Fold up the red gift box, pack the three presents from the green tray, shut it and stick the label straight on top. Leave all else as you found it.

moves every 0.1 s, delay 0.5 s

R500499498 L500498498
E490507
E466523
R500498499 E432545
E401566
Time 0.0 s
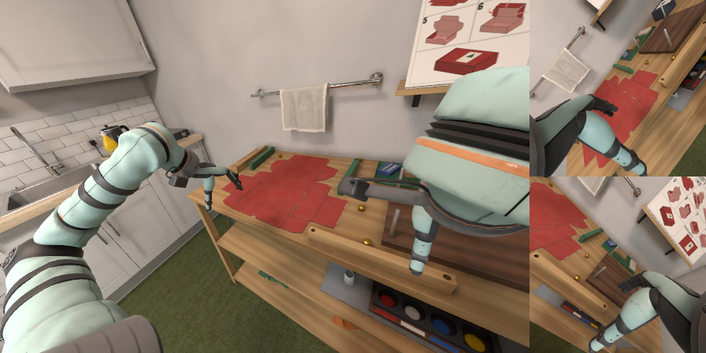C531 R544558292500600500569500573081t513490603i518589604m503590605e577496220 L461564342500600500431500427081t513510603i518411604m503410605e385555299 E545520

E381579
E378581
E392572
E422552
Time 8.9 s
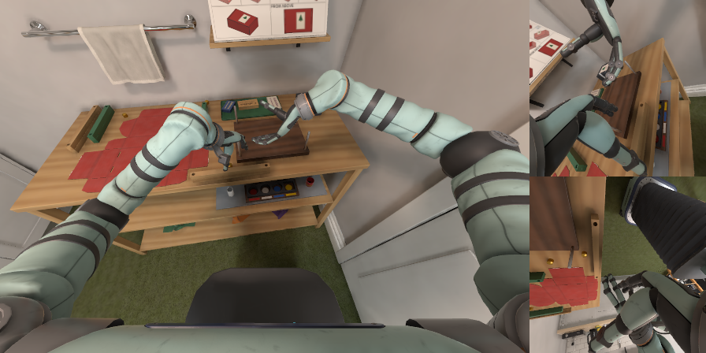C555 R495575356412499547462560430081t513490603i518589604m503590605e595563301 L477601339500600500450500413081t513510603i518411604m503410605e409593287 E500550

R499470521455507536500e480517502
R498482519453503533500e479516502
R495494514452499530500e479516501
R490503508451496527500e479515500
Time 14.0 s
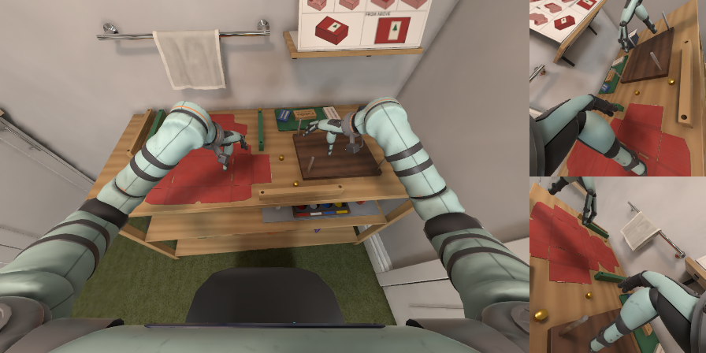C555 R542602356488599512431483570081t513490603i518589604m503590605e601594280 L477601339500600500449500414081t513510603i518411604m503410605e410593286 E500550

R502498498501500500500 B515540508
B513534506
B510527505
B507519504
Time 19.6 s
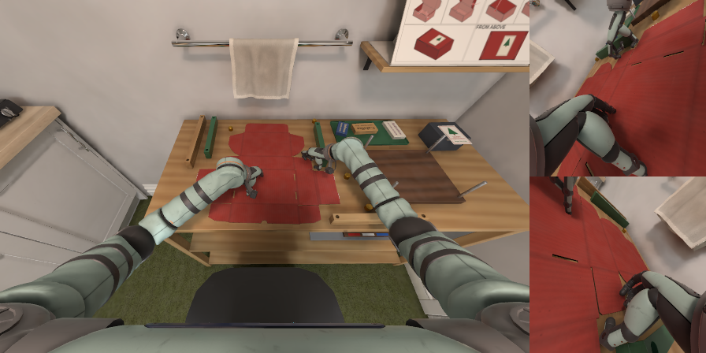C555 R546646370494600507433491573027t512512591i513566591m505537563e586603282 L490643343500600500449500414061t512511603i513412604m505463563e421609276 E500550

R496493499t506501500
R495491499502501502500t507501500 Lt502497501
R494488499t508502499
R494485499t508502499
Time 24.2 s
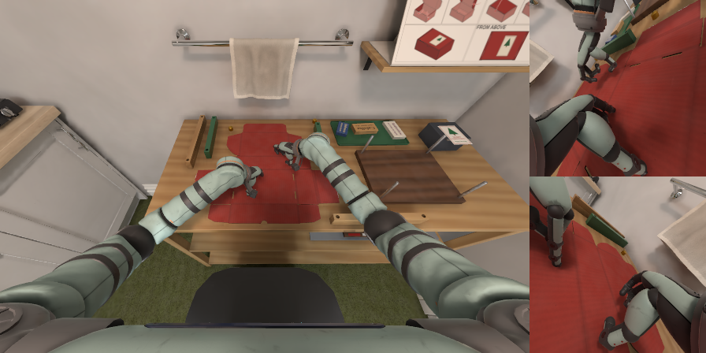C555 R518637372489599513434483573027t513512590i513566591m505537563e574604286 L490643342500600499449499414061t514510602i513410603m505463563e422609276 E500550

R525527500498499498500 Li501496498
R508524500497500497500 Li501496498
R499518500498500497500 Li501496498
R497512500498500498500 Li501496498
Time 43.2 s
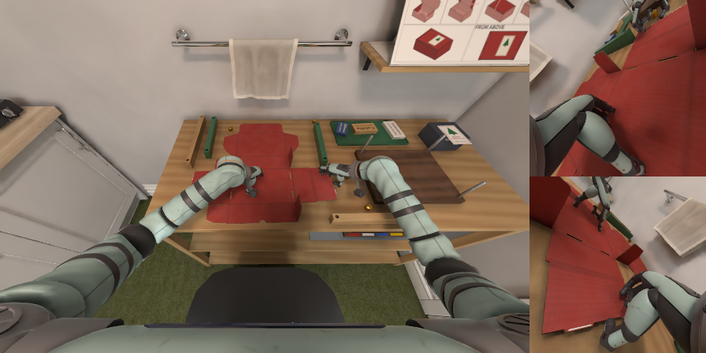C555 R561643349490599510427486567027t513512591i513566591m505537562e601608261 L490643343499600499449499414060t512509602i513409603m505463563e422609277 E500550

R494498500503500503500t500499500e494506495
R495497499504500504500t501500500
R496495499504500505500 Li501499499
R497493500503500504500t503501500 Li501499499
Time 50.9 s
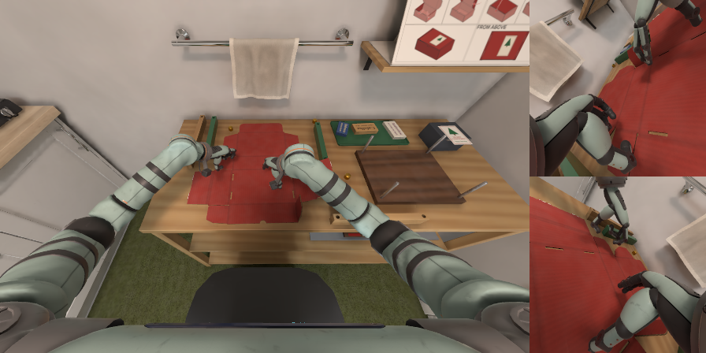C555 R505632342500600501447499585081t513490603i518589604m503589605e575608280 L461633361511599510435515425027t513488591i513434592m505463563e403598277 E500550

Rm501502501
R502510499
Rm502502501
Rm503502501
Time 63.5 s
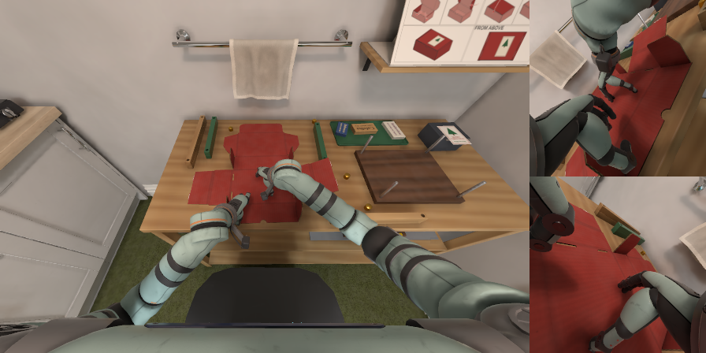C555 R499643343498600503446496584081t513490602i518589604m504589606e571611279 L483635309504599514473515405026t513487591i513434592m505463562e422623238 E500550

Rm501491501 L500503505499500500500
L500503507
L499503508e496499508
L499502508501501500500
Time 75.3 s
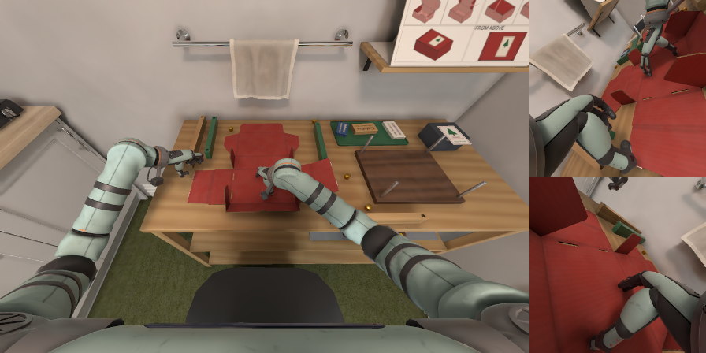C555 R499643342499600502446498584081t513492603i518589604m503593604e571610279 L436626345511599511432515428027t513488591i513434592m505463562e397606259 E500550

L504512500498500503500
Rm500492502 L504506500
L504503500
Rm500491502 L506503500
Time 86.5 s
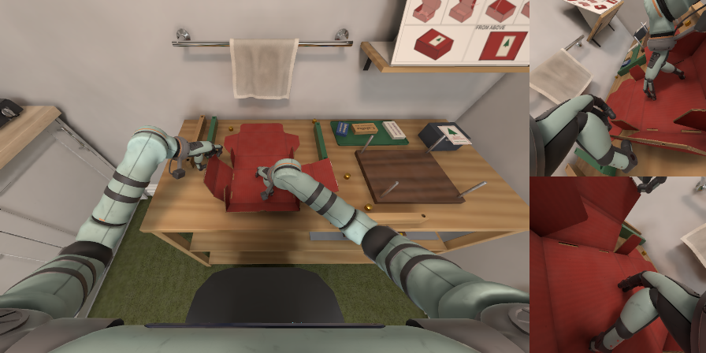C555 R499643342499600503446497584081t513490602i518589604m504592605e571610279 L456614345512599512432517429027t514488590i513433592m505463562e402605267 E500550

Lt500511501m500460512
Rm499490502 Li502497500m500479501
Rm499492502 Lt502503499
Rm499493502
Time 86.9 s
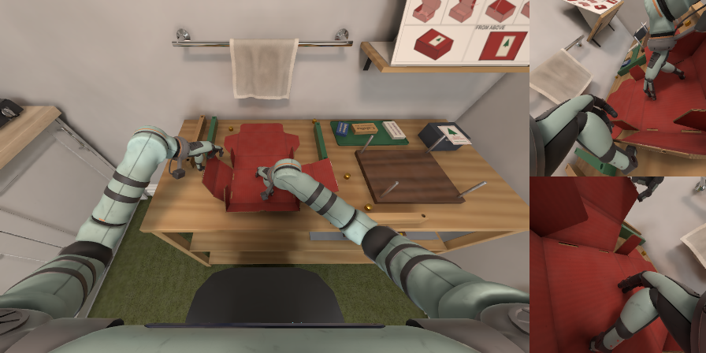C555 R499643342499600503446497584081t513491602i518589604m503588605e572611279 L456614345512599513432517429052t513499603i514418604m504451594e402605267 E500550

Rm499494502 L497492500t501500500i500509501m500505500
Rm499495502 L489476500i500515501m500512500
Rm499496503 L489474504499503500500i500514501m500512500
L499489512498510502500i500511500m500512500
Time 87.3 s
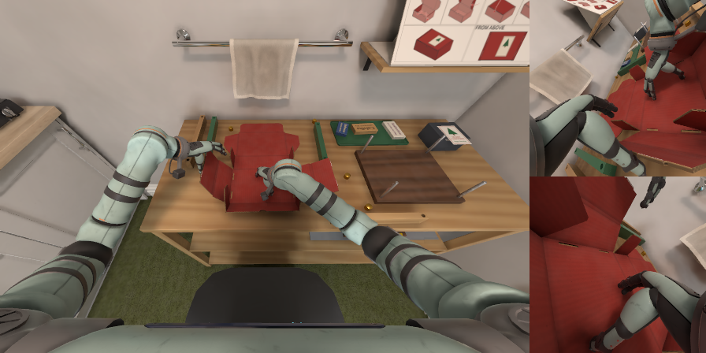C555 R499642342498600503446497584081t513491602i518589604m503585605e572611279 L456614346512599512432517429081t512511603i518411604m503412606e402605268 E500550

Rm499497502 L509503518498515503500i500511500m500512500
Rm499498502 L512508520498516504500i500510500m500512500
L512508521499517504500t500490502i500501500m500501500
Rm499499501 L512508520499517504500t501476502i500507499m500502499
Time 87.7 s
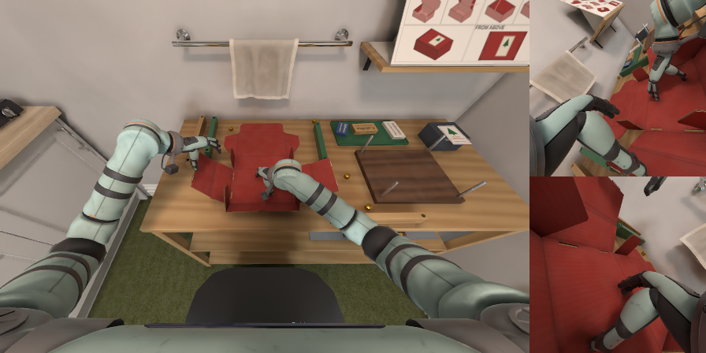C555 R499642342498600503446496584081t513491602i518589604m503586605e571611279 L452608346512599512431517429078t512511603i518422605m503419605e399602269 E500550

Rm499500501 L512508520498516504500t500492501i500502500m500504500e523489525
Rm499501501 L513507520498516504500t500493500m500505500
Rm499502501 L513508519499517504500t500495499
L512509519499516504500t500491499
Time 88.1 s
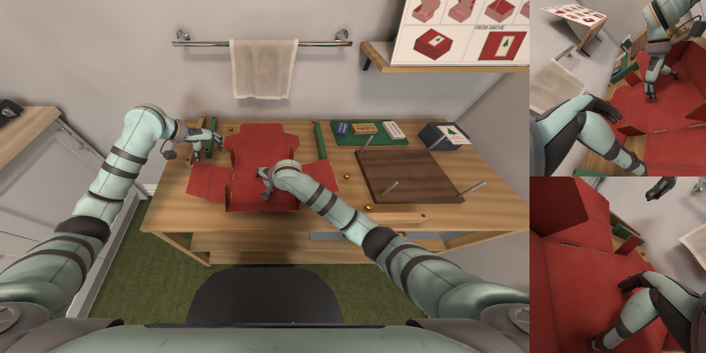C555 R499642342498600504446496584081t513492602i518589604m503586606e572611279 L455609353509599507417511446065t513511603i518434606m503432605e401597278 E500550

Rm499503500 L511513517499514504500t500490500m500501500
L508520513499511503500t500490499i500508498m500505499
Rm499504500 L505521508499507502500t500499500i500500499m500501500
Rm499505500 L502511504500503501500t500495500i500502500m500501500
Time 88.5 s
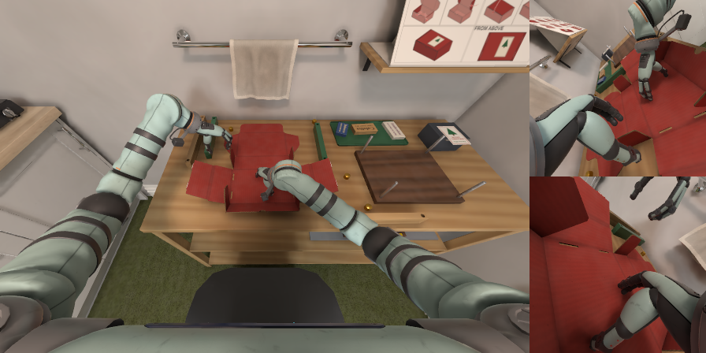C555 R499643342498600504446496584081t513492602i518589604m503586606e572611279 L461613362505600502405505469048t513497605i518437605m503435605e411591290 E500550

Lt500500501i500495501m500498501
Rm499506500 Lt500499500
Li500498500
Rm499507500 Lm500499500
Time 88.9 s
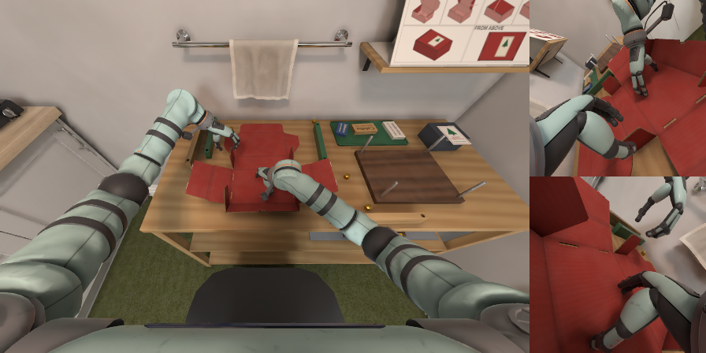C555 R499643342498600503446497584081t513492602i518589604m504586605e571611279 L464620368500600499401500488034t513485604i518440605m503438605e421585299 E500550

hold
Rm499508500 L499500501
L499500502
Rm499506500
hold
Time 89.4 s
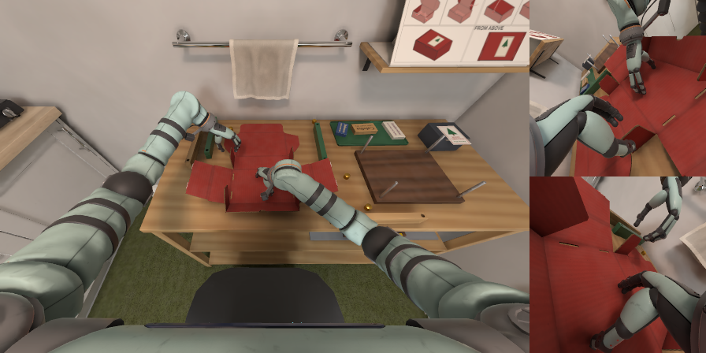C555 R499643342499600503446497584081t513492602i518589604m504587605e571611279 L465622368500600500401500490035t513485604i518436605m503437606e424585300 E500550

Rm499503500
Rm499502500
Lm500501500
Rm499501501 L500506502t500495500i500505500m500506500
Rm499500501 L502515504
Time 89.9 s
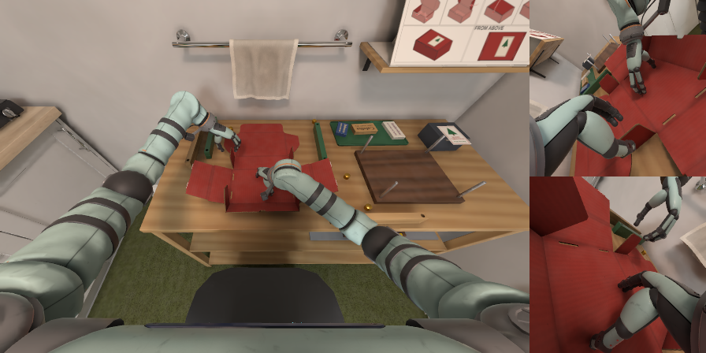C555 R499643342499600502446498584081t514492602i518589604m503592605e571611279 L465622369500600500401500490036t513485604i518436605m503436605e424584300 E500550

L502518504m500506500
Rm499499501 L501517502t500496500i500505500m500506500
L500512501t500496500i500505500m500506500
Rm499498501 L500506500m500506500
L500502500t500496500i500505500m500506500
Lt500496500i500505500m500506500
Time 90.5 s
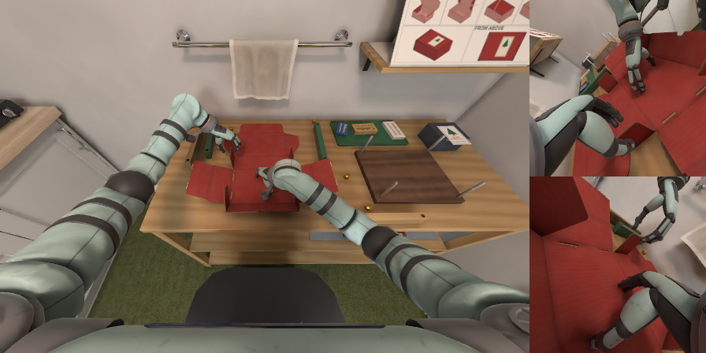C555 R499643342499600502446497584081t514492602i518589604m503592605e571611279 L465625369500600500401500490029t513482604i518440605m503440606e425585300 E500550

Rm500497501 Lt500496500i500505500m500506500
Lt500496500i500505500m500506500
Rm500496501 Lt499496500i500505500m500506499
Lt499496500i500505500
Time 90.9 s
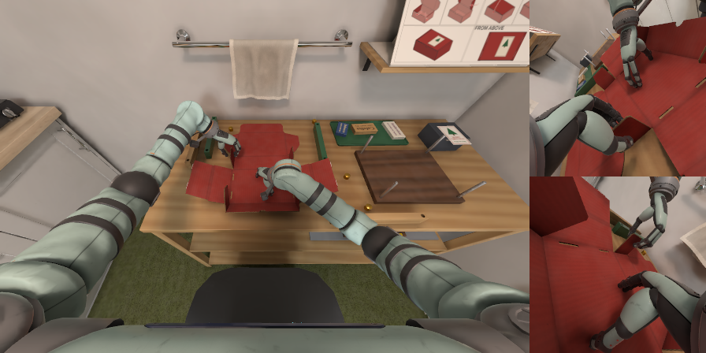C555 R499643342499600502446497584081t514492602i518589604m503592605e571611279 L465631370500600500401500490019t513478604i518445605m503447606e427585300 E500550

Lt500495500i500505500
Rm500495501 Lt500499500m500501500
L500499499501500500500t501491497i499505498m500503499
L500498496503500499500t502483493i499509495m501507497
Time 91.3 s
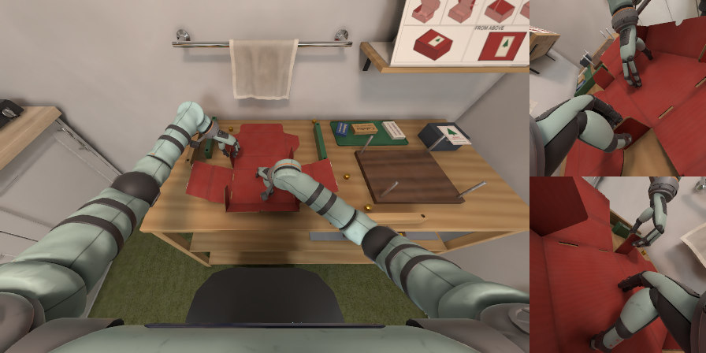C555 R499643342499600502446497584081t514492602i518589604m503592605e571611279 L465631370500600500401500490009t513473604i518450605m503454606e427586300 E500550

Rm500494502 L500497492505500499500t503478490i499512493m501509495
L500495488507500499500t503480491
Rm499494502 L500495485509500498500t503480491m500511494
L501497482511500498500i498511495
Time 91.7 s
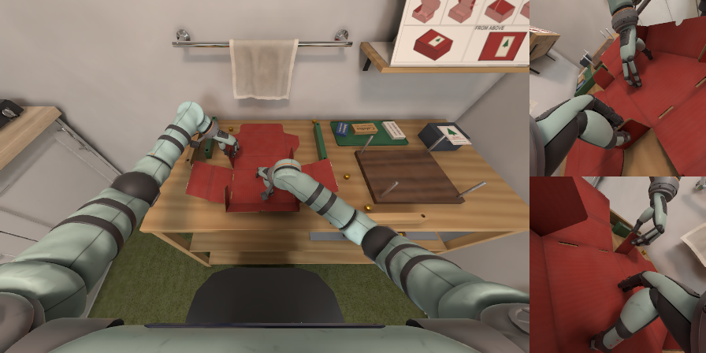C555 R499643342499600502446498584081t514492602i518589604m503592605e571611279 L465631370500600500401500490002t513471605i518456606m503456606e427586299 E500550

Rm499493502 L501499479512500498500
L501501478512500498500m498510495
L500504478512499498500
L500507478512499498500
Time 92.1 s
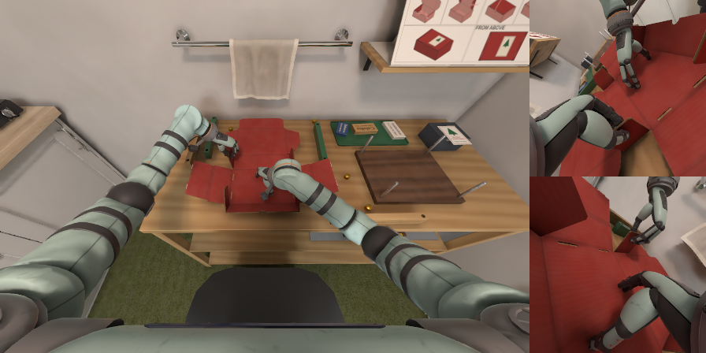C555 R499643342499600502446498584081t514491602i518589604m504591604e571611278 L465630367501600508401501490000t513468604i518458604m504457605e422591294 E500550

Rm499492502 L501509480508500497500t507479491
L501511483503500497500
Rm499492503 L501512486501500497500
L500513489500500498500t508479490m498510494
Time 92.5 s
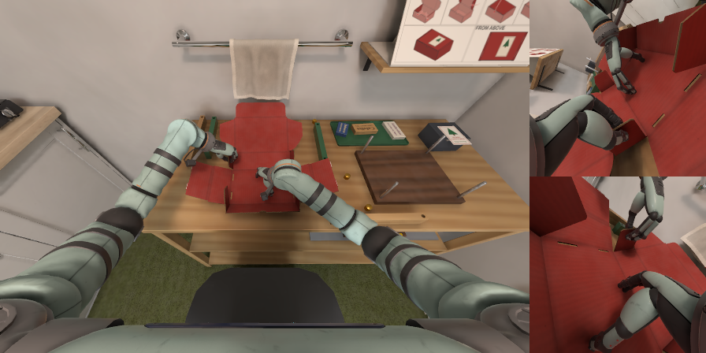C555 R499643342499600502446497584081t514491602i518589604m504591605e571611279 L466629358503596528401506490000t510468604i516459604m507458605e414604279 E500550

Rm499491503 L500512492499500498500
L500510494e504507492
L500509497499500499500t510479491m502508497
Rm499490502 L500508499
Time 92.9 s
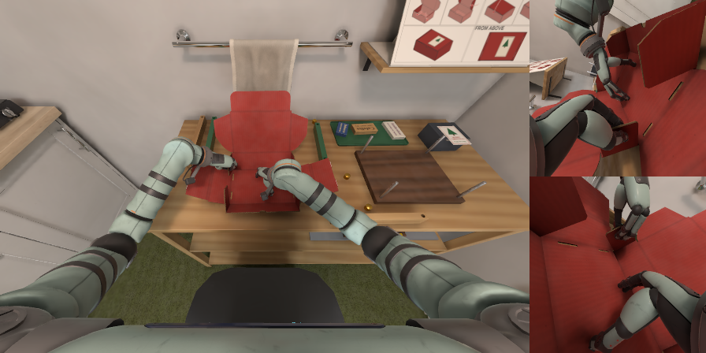C555 R499643342499600502446497584081t514491602i518589604m504591605e571611279 L466632352506592538401511490000t510468604i516459604m507458605e412609271 E500550

L499506500
hold
Rm499490501 Li501510495m502510495
Rm499489501
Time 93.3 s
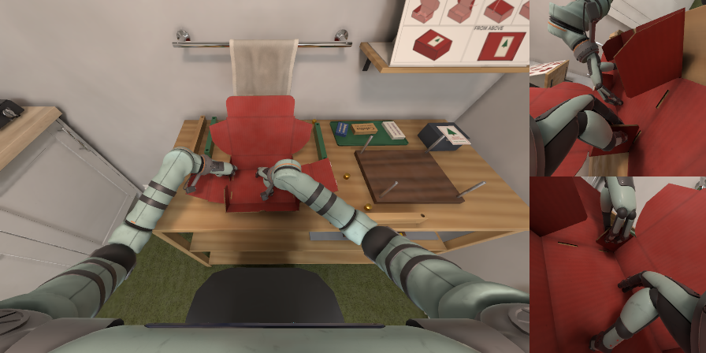C555 R499643343499600503446497584081t514491602i518589604m504591605e571611279 L467636348509592539401514491000t509469603i516459604m501458604e413612267 E500550

hold
Li498509496m499512493
R502507499m499489502 L500502500499499499500t508474487i497512494m499515491
R503501499 L499502498499499498500t509467481i496517490m499517489
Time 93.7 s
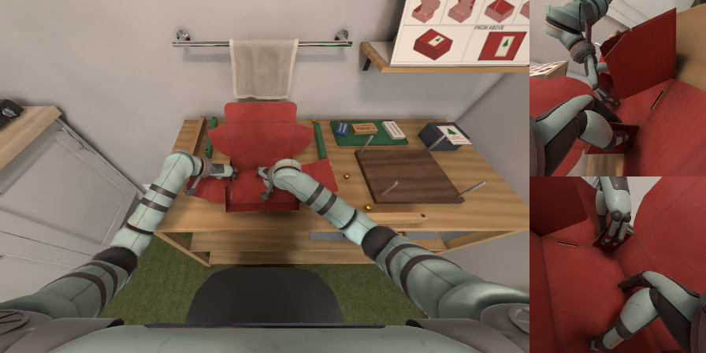C555 R499643343499600503446497584081t514491602i518589604m503591605e571611279 L467637348510592539401514491000t510468603i516459604m502457606e413613265 E500550

R502490499500501500500 L497502497500499497500t509467480i497519489
R501472496501503500500t501501501 Lt510467480i499520488
R498460490502505501500t498498501m500502500
R495463481503509502500t497497501m501508499 L499503499i498519489
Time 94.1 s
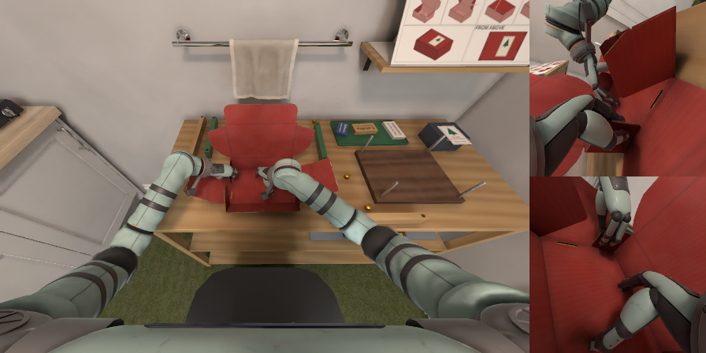C555 R499643342499600502446497584081t514491602i518589604m503591605e571610279 L467638348510592539401514491000t512468604i520459604m506457606e413613265 E500550

R493471474505513502500e489509488 L500505499
R492479470506516502500t498498500m501506499e491508489 L500507499
R490487468507516502500e492507491 L499509499
R486499467506516502500e487510486
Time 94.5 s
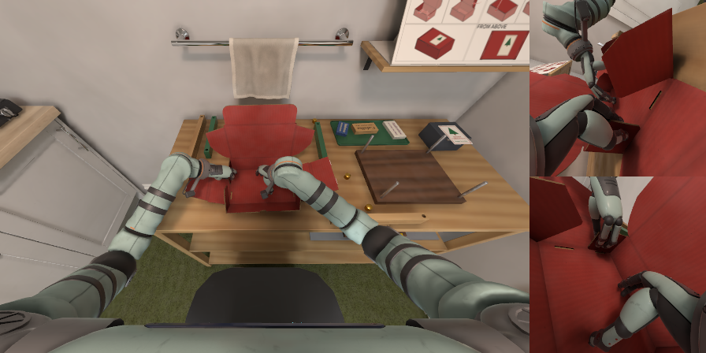C555 R499637341499600503448497585079t516494603i518589604m502581607e571610278 L466638346513591539402518490000t511467603i518459604m503457606e413613262 E500550

R485511469505515502500e483513479 Lt507467480i498521487m501515491
R488523476504511501500e490511479
R492526487502507500500e496506487 L499508500
R496512506498503500500
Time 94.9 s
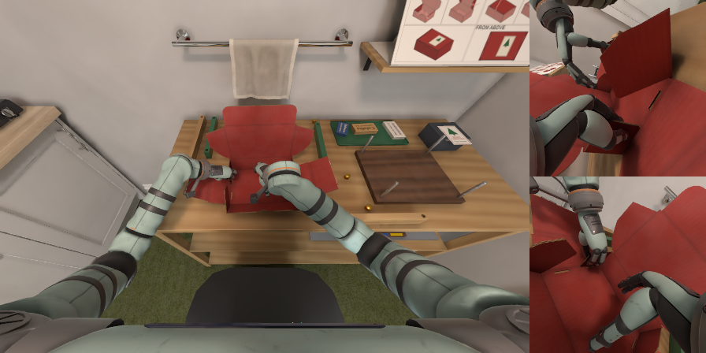C555 R497624331496599511464489593081t513490604i518589604m503588606e567614275 L466638347513591540402518490000t511467603i517459604m503457606e413614263 E500550

R499497520495500500500 L500508500
R500492526494500499500
R500494526494500499500
R500497523495500499500t500505502
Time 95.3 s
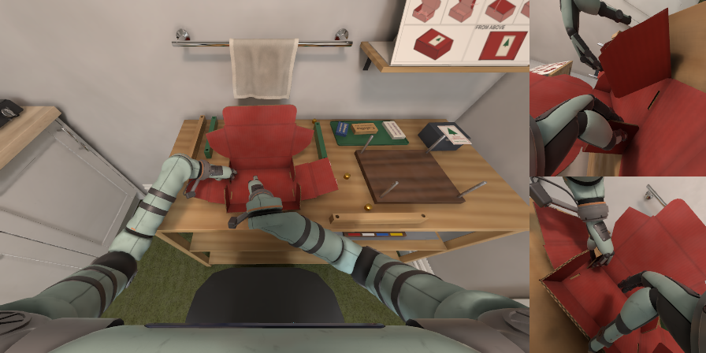C555 R491628319497598520485480597081t513490603i518589604m504590605e562618267 L466638347513591540402518490000t509466603i517459604m504457606e413614263 E500550

R500498519496500500500t500507503e497492515 L500508500499500501500
R501500514t500509503 L500508500503499501500
R501501509t500510503 L500509499507499501500
R501501505t500509503 L500509498511498502500
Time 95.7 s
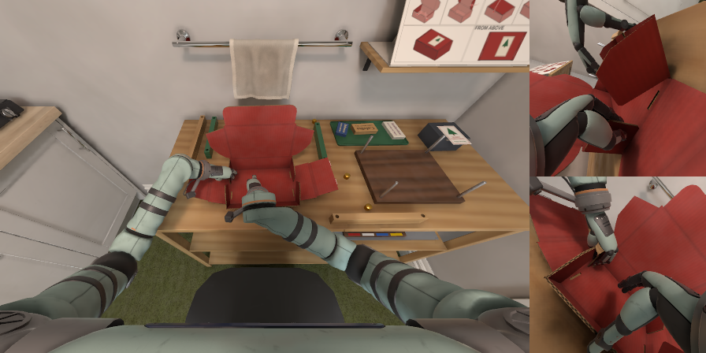C555 R490630325498599515488485598081t513485602i518589604m504590605e559617270 L466639347513591540402518490000t509466603i517459604m504457606e413614263 E500550

Rt500509503 L500509499512498502500
R501501502
L500507500501499501500
hold
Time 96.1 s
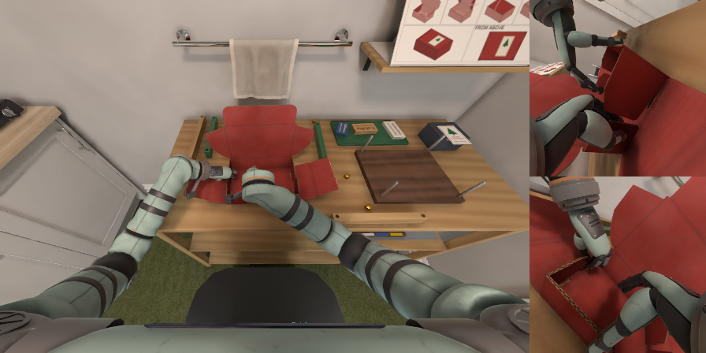C555 R489629332499600508488492599081t513485602i518589604m504590605e556614276 L466639347512590542402518489000t509466603i517459604m504457606e414615262 E500550

hold
Rt500506502
L500507501501500501500
L500507500504499501500
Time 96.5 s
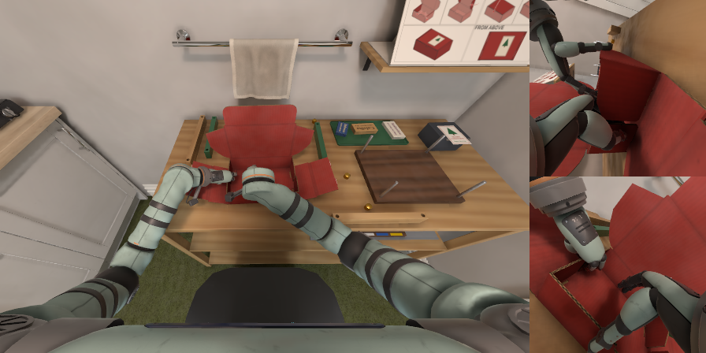C555 R489629333499600508488492599081t513489603i518589604m504590605e556613277 L466639347510582556402518490000t509466603i517459604m504456606e415618256 E500550

L500508500507499501500
Rt500504501 L500508500509499502500
Rt500503501 L500508500509498502500
L500508500509498502500
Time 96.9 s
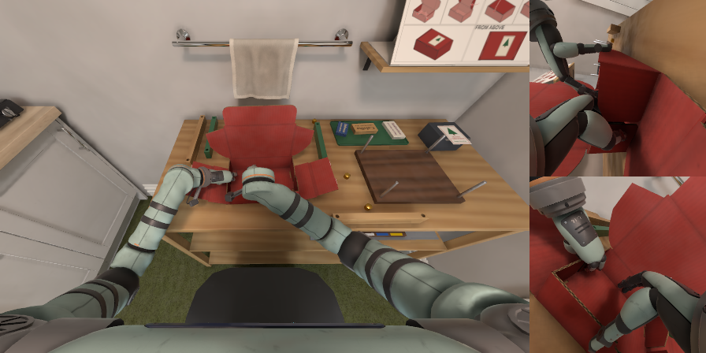C555 R489629333498600508488492599081t513490604i518589604m504590605e556613276 L466639347509582556402518489000t509466603i517459604m504456606e415618255 E500550

Rt500502501 L500507500508499501500e509505487
Rt500502501 L500507500505499501500
hold
Rt500503501 L499508500503500502500
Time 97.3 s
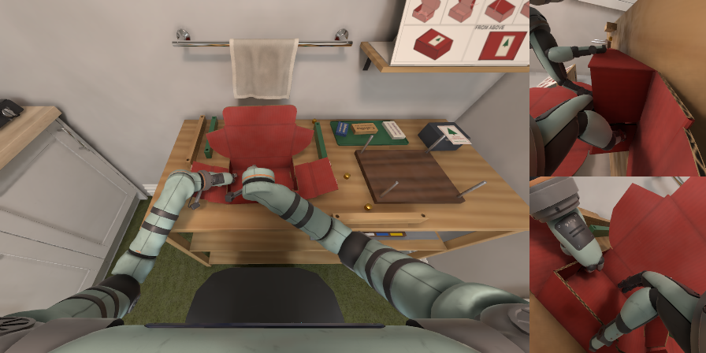C555 R489629333498600508488492599081t513492604i518589604m504590605e556613276 L466639347507576564402518490000t508466603i517459604m504456606e417620251 E500550

hold
Rt500502501
hold
R502497500500498501500
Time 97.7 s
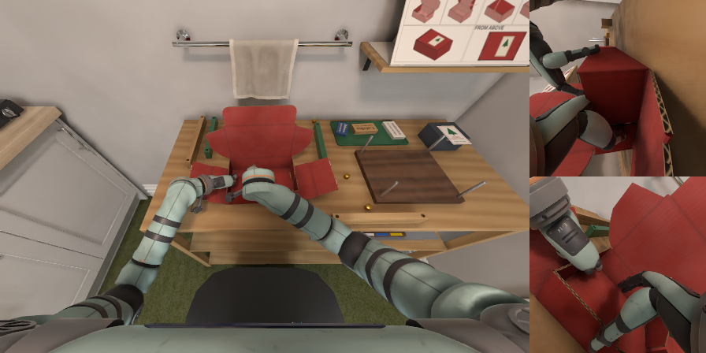C555 R489629333498600508488491599081t513490603i518589604m504590605e556613276 L466639346505570571402518489000t509466603i518459604m504456606e420621247 E500550

R508490496500493504500e521498504
R515483493500490507500t499501500e532497503
R526476495500492506500t499498500e532498500 L500508500504500501500
R535474499500496503500e529498498
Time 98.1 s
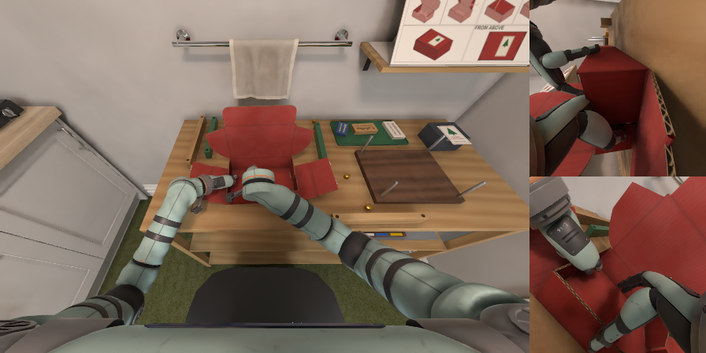C555 R489629333498600509488491599081t513490603i518589604m504590605e556613276 L466639346504570571402518488000t509466603i518459604m504456606e420622247 E500550

R542479503t500498499e531497496
R548485506e536495494
R551492507
R552498508500500501500t500499500
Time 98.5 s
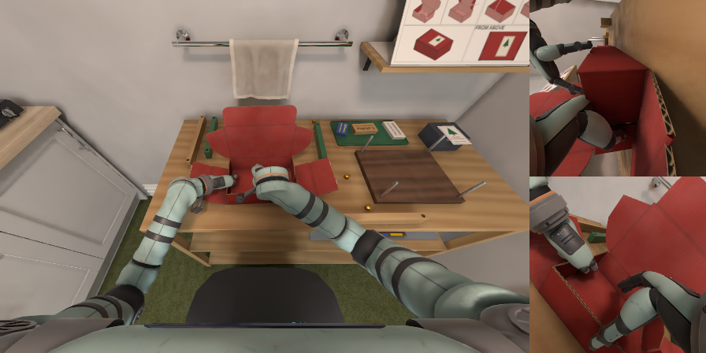C555 R494624331491599508478490597081t513492604i518589604m504590605e564613277 L466639346504570571402518488000t509466603i518459604m504456606e420622246 E500550

R552502508500499502500
R553504508500499504500
R553506508499499506500
R553509508499498507500
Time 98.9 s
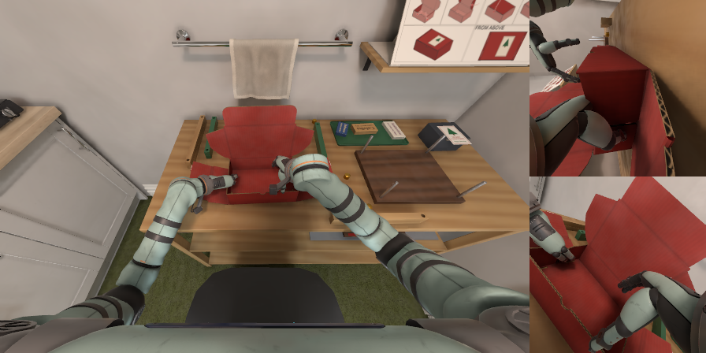C555 R513616333489599508476489597081t513490603i518589604m504590605e579611276 L466639346504570571402518488000t509466603i518459604m504456606e420622246 E500550

R553510509500498507500
R551511508500498506500
R548516506500498505500e517492477
R541523504500499503500
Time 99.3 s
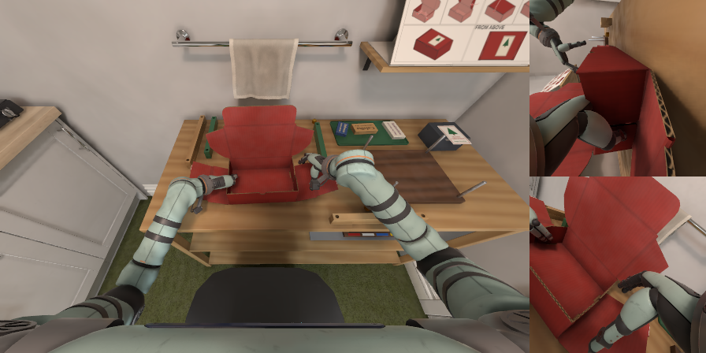C555 R536618337484598508476488596081t513489603i518589604m504590605e598607267 L466639346504570571402518488000t509466603i518459604m504456606e420622246 E500550

R527532503
R511532501
R494516500501500499500
R484496499503499499500
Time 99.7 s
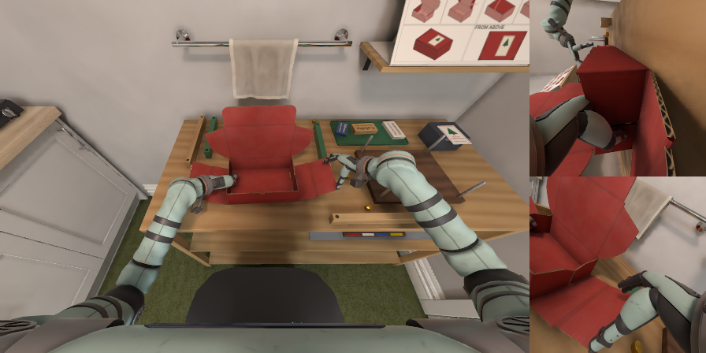C555 R559623341473596506473487595081t513489603i518589604m504590605e612601256 L466639346504570571402518488000t509466603i518459604m504456606e420622246 E500550

R481481499504497498500
R480473499504496497500
R475470500505496498500
R469470500506496498500e492504511
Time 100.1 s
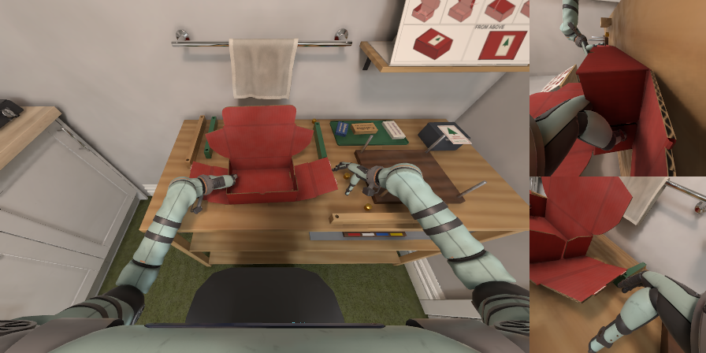C555 R569635342471596506473486595081t513489603i518589604m504590605e613602249 L466639346504570571402518488000t509466603i518459604m504456606e420622246 E500550

R463473499507496498500
R460478499508495498500
R461485499508495498500
R464490499508495498500
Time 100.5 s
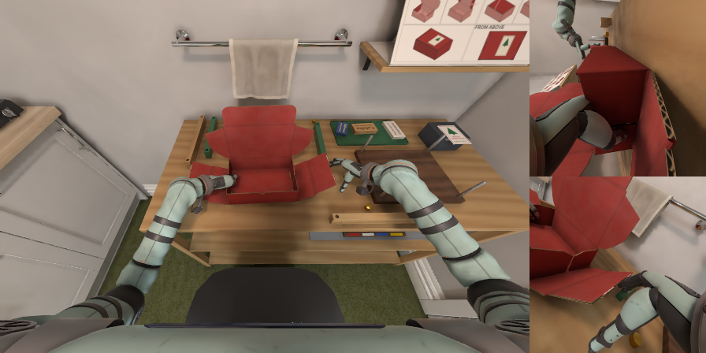C555 R561627341474596511469481593081t513489603i518589604m504590605e612602251 L466639346504570571402518488000t509466603i518459604m504456606e420622246 E500550

R469495499507495498500
R475498500507496498500i501500500
R483500500508496499500
R489502500508496499500
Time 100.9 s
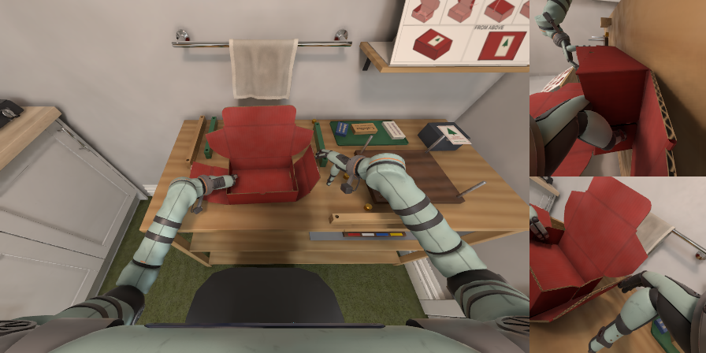C555 R545617341476595520462472588081t513489603i517589604m504590605e607605256 L466639346504570571402518488000t509466603i518459604m504456606e420622246 E500550

R488506501507496499500
R485510501507496500500i502501499
R486512501507496500500i502502499
R488514500506497499500 L498508501
